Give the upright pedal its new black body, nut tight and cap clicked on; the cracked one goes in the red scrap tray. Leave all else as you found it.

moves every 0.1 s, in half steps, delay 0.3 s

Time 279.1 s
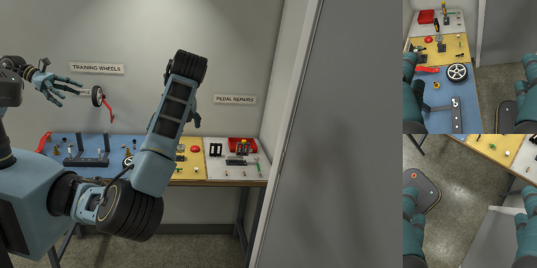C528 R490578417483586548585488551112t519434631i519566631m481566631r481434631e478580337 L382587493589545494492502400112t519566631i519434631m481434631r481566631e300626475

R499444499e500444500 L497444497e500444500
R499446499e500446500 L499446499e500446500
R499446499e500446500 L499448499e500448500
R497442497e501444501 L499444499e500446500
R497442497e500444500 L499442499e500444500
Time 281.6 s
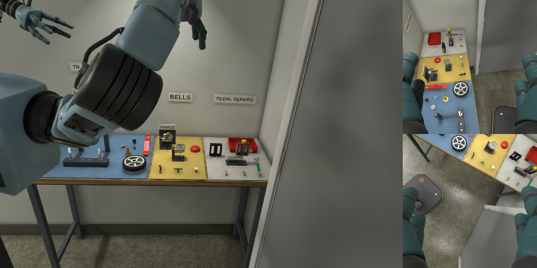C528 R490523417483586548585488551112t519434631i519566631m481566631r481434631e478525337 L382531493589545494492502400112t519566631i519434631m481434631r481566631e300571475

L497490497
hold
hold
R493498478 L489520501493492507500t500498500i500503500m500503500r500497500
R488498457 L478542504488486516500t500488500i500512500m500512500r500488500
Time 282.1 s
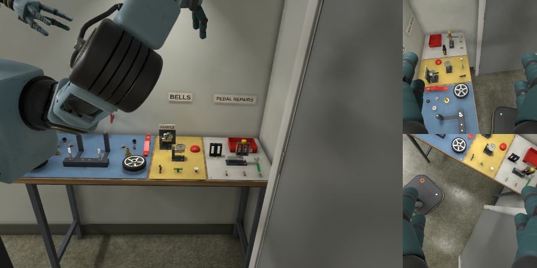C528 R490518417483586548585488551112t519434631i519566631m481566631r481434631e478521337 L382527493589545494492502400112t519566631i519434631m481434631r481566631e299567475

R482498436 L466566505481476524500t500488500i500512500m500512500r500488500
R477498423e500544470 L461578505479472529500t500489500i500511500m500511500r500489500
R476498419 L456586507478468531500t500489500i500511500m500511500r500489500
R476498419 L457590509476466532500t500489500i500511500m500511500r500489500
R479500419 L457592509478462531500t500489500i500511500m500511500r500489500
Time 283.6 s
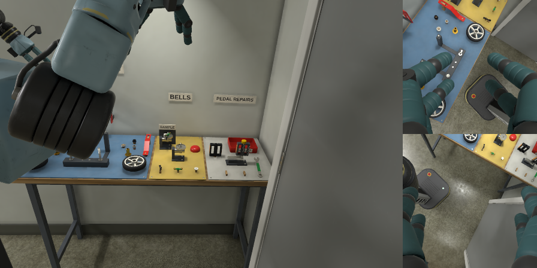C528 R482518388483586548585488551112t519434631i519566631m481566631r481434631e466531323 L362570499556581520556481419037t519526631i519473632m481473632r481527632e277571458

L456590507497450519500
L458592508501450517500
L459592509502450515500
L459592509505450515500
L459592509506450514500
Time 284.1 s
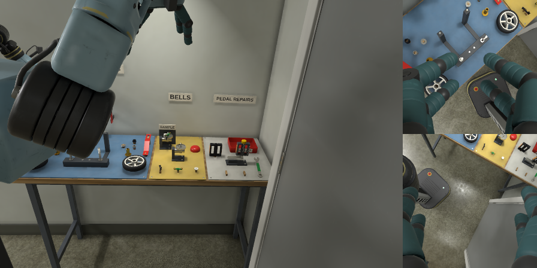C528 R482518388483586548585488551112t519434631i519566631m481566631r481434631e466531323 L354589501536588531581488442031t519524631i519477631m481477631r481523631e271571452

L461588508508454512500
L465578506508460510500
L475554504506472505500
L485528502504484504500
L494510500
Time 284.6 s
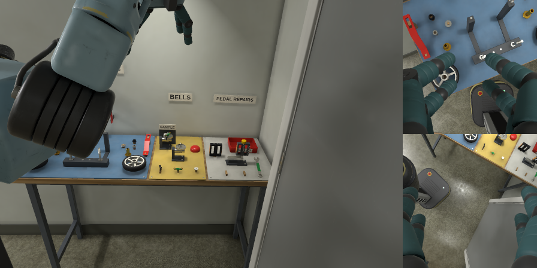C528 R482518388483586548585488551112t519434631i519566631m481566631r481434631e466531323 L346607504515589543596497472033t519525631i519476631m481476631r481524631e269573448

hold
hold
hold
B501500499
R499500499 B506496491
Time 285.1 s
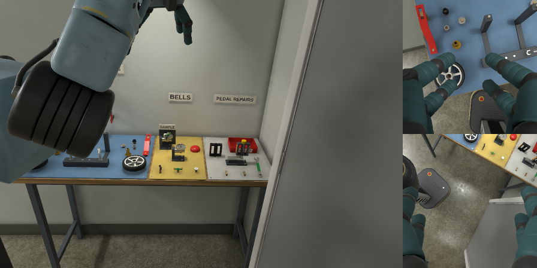C528 R482518388483586548585488551112t519434631i519566631m481566631r481434631e466531323 L343612504509589546598500481033t519525631i519476631m481476631r481524631e269574448

B514489477
B524480460
B533473446
B540468436
B543465431
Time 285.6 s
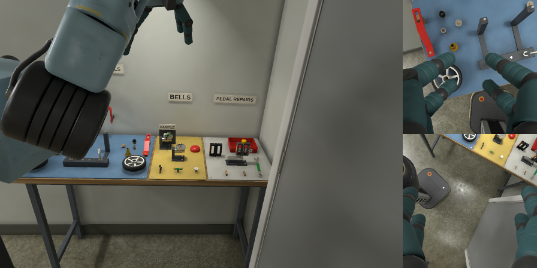C528 R484517385486586549587488547112t519434631i519566631m481566631r481434631e468531322 L351612508511588546597499477033t519525631i519476631m481476631r481524631e279574459

B543465430
B540467434
B534472443
B526478455
B517486470
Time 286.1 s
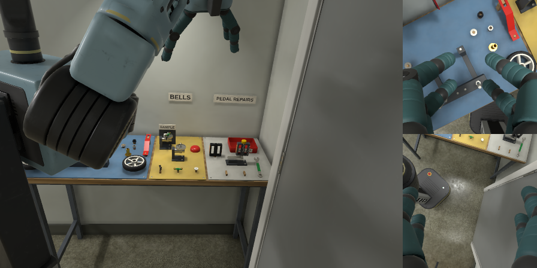C528 R509518376497586551596489525112t519434631i519566631m481566631r481434631e474531316 L407613526521589541589500454033t519525631i519476631m481476631r481524631e325574495

B509494486
L489500500 B507499491
B514499483
B525496467
B536494453
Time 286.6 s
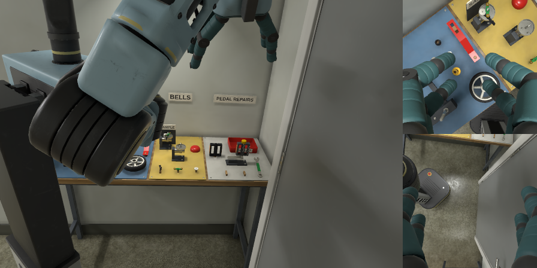C528 R518518366503586551599489513112t519434631i519566631m481566631r481434631e476531314 L436612528526589539583500444033t519525631i519476631m481476631r481524631e345574506

B545492442
B552490433
B557488427
B559488423
B559488423
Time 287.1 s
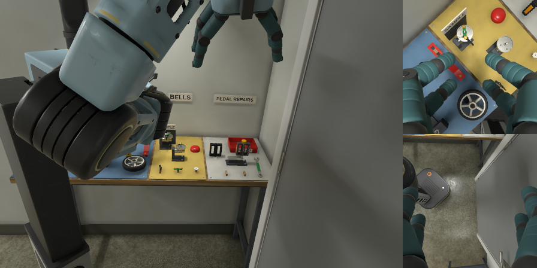C528 R523518363511586550599488498112t519434631i519566631m481566631r481434631e475531317 L467612536532588534573500432033t519525631i519476631m481476631r481524631e380574530

B557488425
B553489430
B547491438
B540493448
B531494460
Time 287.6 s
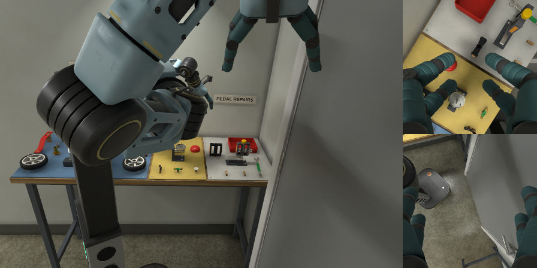C528 R534518354524586545595488471112t519434631i519566631m481566631r481434631e475531323 L527613536540589524552500415033t519525631i519476631m481476631r481524631e442574553

B521496473
B510499487
hold
hold
hold
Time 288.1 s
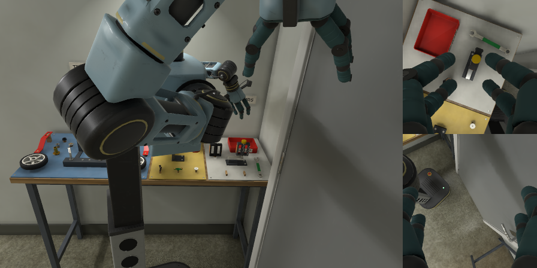C528 R540518347531586541589489456112t519434631i519566631m481566631r481434631e475532325 L561613527543589518538500408033t519525631i519476631m481476631r481524631e472574558

hold
hold
hold
hold
hold
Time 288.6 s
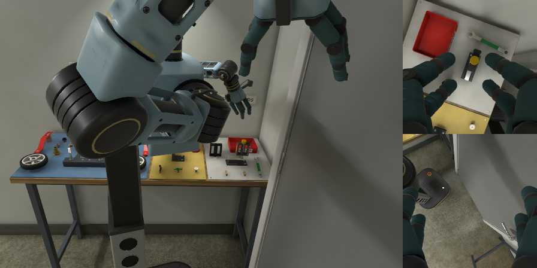C528 R538518347531586541589488456112t519434631i519566631m481566631r481434631e476531326 L559612528543588518538500408033t519525631i519476631m481476631r481524631e472574558

hold
hold
hold
hold
E504502
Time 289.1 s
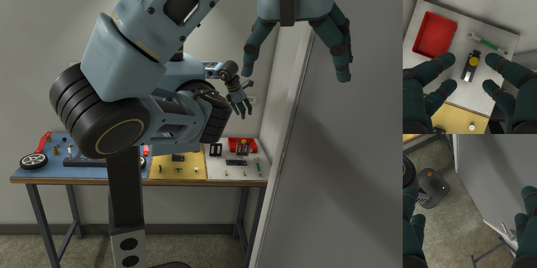C528 R539518347531586541589488456112t519434631i519566631m481566631r481434631e476531326 L560612528543588518538500408033t519525631i519476631m481476631r481524631e472574558

E522512
E551528
E584547
E615565
E638577
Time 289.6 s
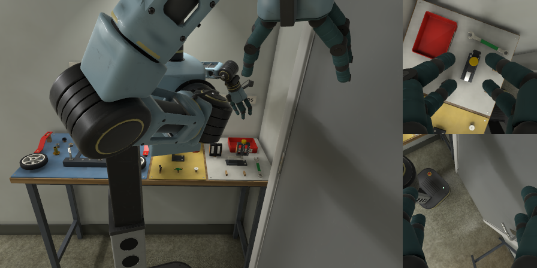C528 R539518347531586541589488456112t519434631i519566631m481566631r481434631e476531326 L560612528543589518538500408033t519525631i519476631m481476631r481524631e472574558

E650584
E651584
E640579
E618566
E587549
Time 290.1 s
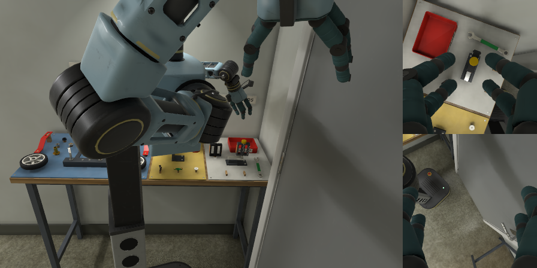C528 R539518347531586541589488456112t519434631i519566631m481566631r481434631e476531326 L560612528543589518538500408033t519525631i519476631m481476631r481524631e472574558

hold
hold
hold
hold
hold
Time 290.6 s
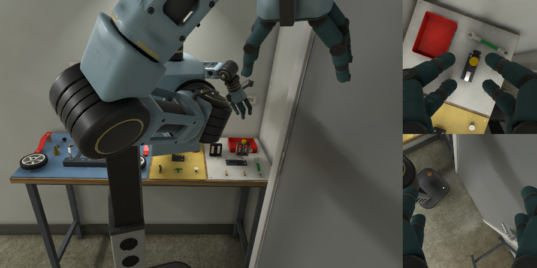C528 R539518347531586541589488456112t519434631i519566631m481566631r481434631e476531326 L560612528543588518538500408033t519525631i519476631m481476631r481524631e472574558

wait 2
L499514498499502508500
L500534497494502516500
L505560497490504531500
L507580495485506542500
L510594493481508550500
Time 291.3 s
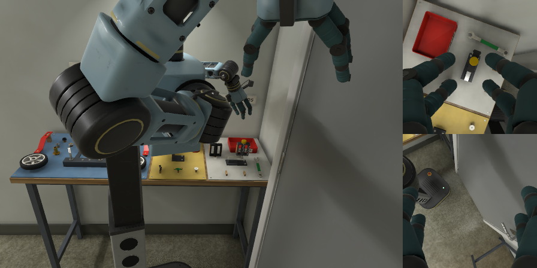C528 R539518347531586541589488456112t519434631i519566631m481566631r481434631e476531326 L560613528541589517538500407033t519525631i519476631m481476631r481524631e473575558

L509602492481508553500
L509598492482508547500
L505590494486506539500
L502578496490504524500
L499564498
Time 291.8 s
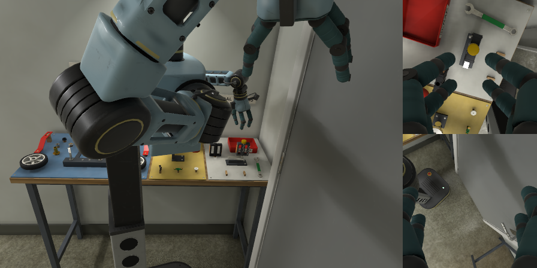C528 R539518347531586541589488456112t519434631i519566631m481566631r481434631e476531326 L561630527514599506534501406033t519525631i519476631m481476631r481524631e485585553

L497542500
L497522500
hold
hold
hold
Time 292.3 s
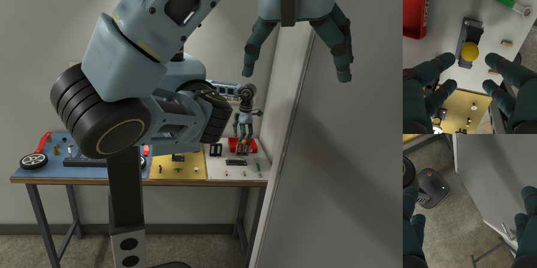C528 R539518347531586541589488456112t519434631i519566631m481566631r481434631e476531326 L561644526500600500531500405033t519525631i519476631m481476631r481524631e489589550

hold
L498512501
L498524501501502502500t500494500i500506500m500506500r500494500
L498530501t500495499i500506498m500506498r500494498
L497526500t500483494i500526490m500526490r500474490
L497516500500500500500t500495500i500505500m500505500r500495500
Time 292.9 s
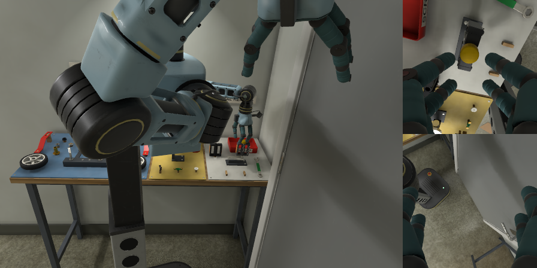C528 R539518347531586541589488456112t519434631i519566631m481566631r481434631e476531326 L561645526500600500531500405032t519524631i519476631m481476631r481524631e489589550

Lt500503501i500497501m500500502r500500502
L497506500t500495499i500510497m500502500r500498500
Lt500479490i500533482m500527484r500473484
Lt500466479i500547463m500542463r500458463
Lt500465477i500548458m500538463r500462463
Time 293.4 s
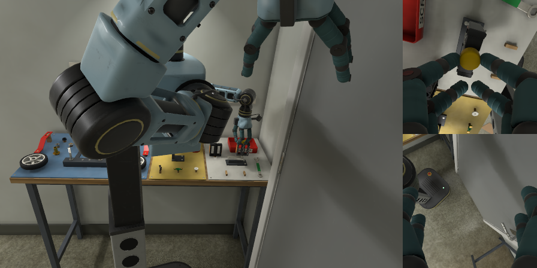C528 R539518347531586541589488456112t519434631i519566631m481566631r481434631e476531326 L561649526500600500531501405022t519519631i519481631m481487630r481513630e489590549

Lt500465477i500548457m500538463r500462463
Li500549456
hold
hold
hold
hold
L497496500
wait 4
L497488500
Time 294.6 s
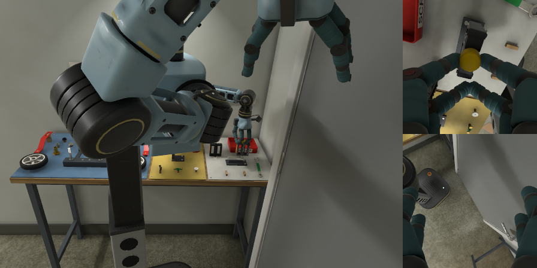C528 R539518347531586541589488456112t519434631i519566631m481566631r481434631e476531326 L561649526499600500531501405015t519516629i519485630m481496626r481504626e489590549

L497480500
L497470500
L497468500
L498460501
L498456501
L498466501
hold
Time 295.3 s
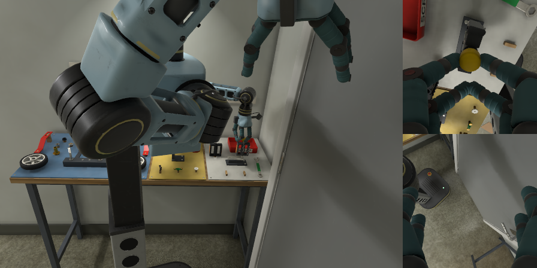C528 R539518347531586541589488456112t519434631i519566631m481566631r481434631e476531326 L561645526500600500531500405015t519516629i519484630m481496626r481504626e489589550

hold
L500496500
hold
hold
L499500481500518500500t500467480i500547459m500536467r500464467
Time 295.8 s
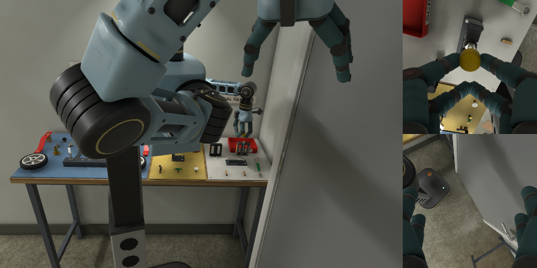C528 R539518347531586541589488456112t519434631i519566631m481566631r481434631e476531326 L561640526500600500531500405015t519516629i519484630m481496626r481504626e489588551

L500504458500540500500t500472485i500543468m500532475r500468475
L502522433500576500500t500476489i500538476m500526482r500474482
L506548421500606500500t500479491i500534479m500523485r500477485
L509588425499628498500t500481492i500532482m500521487r500479487
L512620440499636498500t500482493i500530484m500519489r500481489
